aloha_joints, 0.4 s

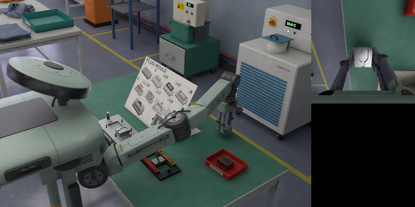R joints 17 106 -94 34 -78 101 106, 914 6 52, 0 0 -100, -100 -3 0, 44. Torso joints 506. Base. Camera -134 -963 984, 48 72 -50, 83 -56 0
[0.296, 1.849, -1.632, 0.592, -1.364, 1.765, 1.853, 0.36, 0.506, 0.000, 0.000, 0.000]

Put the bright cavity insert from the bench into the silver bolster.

[0.287, 1.860, -1.632, 0.573, -1.364, 1.777, 1.844, 0.25, 0.506, 0.000, 0.000, 0.000]
